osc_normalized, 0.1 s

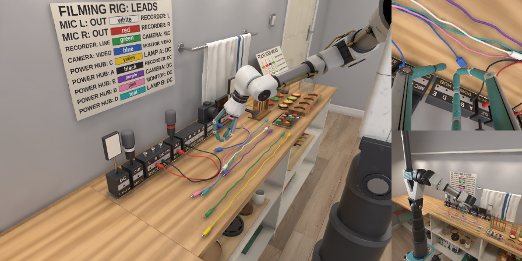R 533 -290 60, 35 1 -94, 5 100 3, 18, tips 0 -34 199, 6 3 200, -6 3 200. Base. Camera 48 555 600, 52 -72 -46, -81 -59 0

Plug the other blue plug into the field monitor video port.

[-0.006, -0.002, -0.005, 0.007, -0.040, 0.239, 0.80, 0.000, 0.000, 0.000, 0.000, 0.000, 0.000, 0.000, 0.000, 0.000, 0.000, 0.000, 0.000]
